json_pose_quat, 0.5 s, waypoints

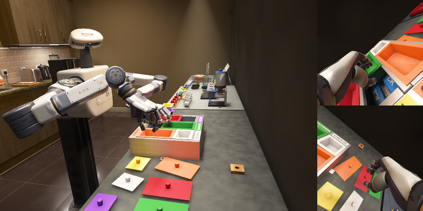R 520 -361 993, 0 0 -100, 100 1 0, 30, tips 15 24 124, 24 69 125, 6 69 125, -10 40 66, -21 39 60. L 491 -53 887, 41 -10 -91, -87 25 -42, 39, tips 15 -20 124, 20 -74 125, 4 -73 125, -13 -74 122, -28 -76 109. Base. Camera 760 -1043 1282, -26 92 -27, 96 26 -6
{"right": {"position": [0.520, -0.361, 0.993], "rotation": [0.000, 0.705, 0.709, 0.003], "gripper": 0.030, "thumb": [0.015, 0.024, 0.124], "index": [0.024, 0.069, 0.125], "middle": [0.006, 0.069, 0.125], "ring": [-0.010, 0.040, 0.066], "little": [-0.021, 0.039, 0.060]}, "left": {"position": [0.491, -0.053, 0.887], "rotation": [0.136, -0.587, 0.780, -0.170], "gripper": 0.039, "thumb": [0.015, -0.020, 0.124], "index": [0.020, -0.074, 0.125], "middle": [0.004, -0.073, 0.125], "ring": [-0.013, -0.074, 0.122], "little": [-0.028, -0.076, 0.109]}, "base": [0.000, 0.000, 0.000]}

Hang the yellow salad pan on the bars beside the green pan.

{"right": {"rotation": [0.000, 0.705, 0.709, 0.002], "index": [0.023, 0.068, 0.125]}, "left": {"position": [0.471, 0.061, 0.942], "rotation": [0.077, -0.427, 0.888, -0.153], "index": [0.021, -0.074, 0.126], "little": [-0.028, -0.075, 0.109]}}
